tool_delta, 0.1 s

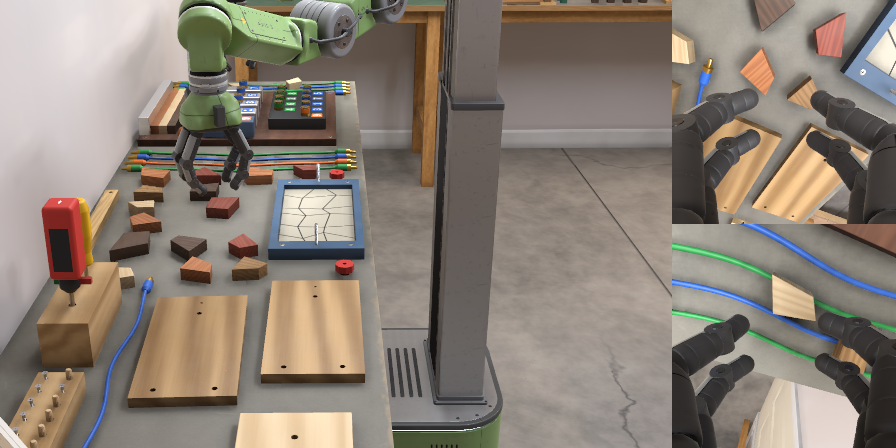R -279 604 2543, 0 100 0, -93 0 -37, 51, tips 18 -33 146, 18 34 146, -18 34 146, -18 -34 147. L -198 514 1364, 0 100 0, 88 0 47, 39, tips 18 27 147, 18 -27 147, -18 -27 147, -18 27 147. Base. Camera 679, 0 40 92, 100 0 0

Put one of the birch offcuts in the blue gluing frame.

R500508506499501498501t500500500i500500500m500500500r500500500 L500500500500500500501t500500500i500500500m500500500r500500500 B500500500
